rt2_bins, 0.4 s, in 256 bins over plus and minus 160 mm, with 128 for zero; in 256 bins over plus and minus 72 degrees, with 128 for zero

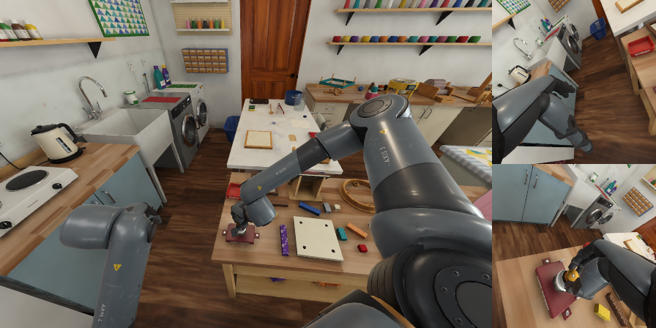R 474 -151 93, -1 0 -100, 99 15 -1, 22, tips 16 27 123, 25 66 125, 6 65 124, -14 43 57. L 485 139 225, 0 0 -100, -100 0 0, 96, tips 17 13 122, 29 -106 123, 6 -107 125, -18 -107 121. Base. Camera 128 -34 692, 72 -30 -63, -38 -92 0

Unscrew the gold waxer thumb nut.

0 127 128 129 128 127 158 179 127 120 129 128 133 129 128 133 129 128 128 128 128 128 128 128 128 128 0 128 128 128 128 128 128 128 128 128 128 128 128 128 128 128
